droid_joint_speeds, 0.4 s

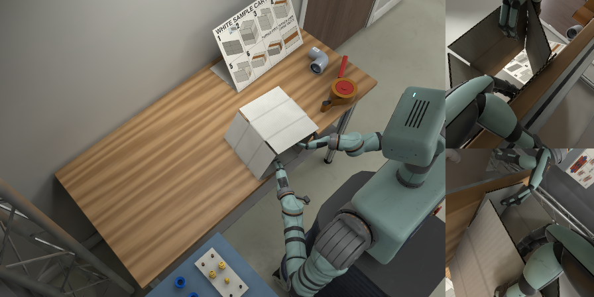R joints 8 40 -45 121 -35 -28 -7, 434 -103 98, 99 -7 -14, 8 100 1, 57, tips 12 -2 104, 18 68 105, 4 67 105. L joints 3 18 -43 95 -79 -20 103, 419 27 -25, 64 -32 -70, -63 32 -71, 81, tips 13 11 103, 18 -90 104, 4 -91 105. Torso joints 262. Base. Camera 6 628 1419, 38 -31 -87, -68 -74 -4

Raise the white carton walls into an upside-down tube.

[0.27, -0.30, -0.20, -0.12, 0.21, -0.30, -0.14, 0.45, 0.002, 0.025, 0.001, 0.000, 0.000, 0.000, 0.000, 0.000, 0.000, 0.00, 0.00, 0.00, 0.00, 0.01, 0.00, -0.01, 0.09, 0.000, 0.000, 0.000, 0.001, 0.003, 0.001, -0.002, 0.003, 0.001, 0.000, 0.000, 0.000, 0.000]
